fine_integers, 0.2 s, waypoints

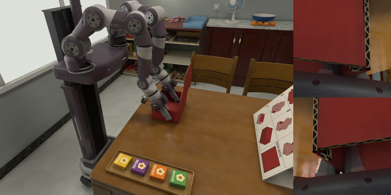R 475 -97 826, 58 0 -81, -1 100 -1, 13. L 470 103 818, 56 2 -83, 0 100 2, 14. Base. Camera 660 -858 1432, -32 79 -53, 93 36 -3
47450,-9729,82645,-216,25230,-86,1347,46979,10270,81807,55,25421,259,1375,0,0,0

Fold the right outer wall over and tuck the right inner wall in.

47504,-9761,82028,-89,25237,33,1137,47066,10353,81303,103,25151,291,1071,-9,9,1
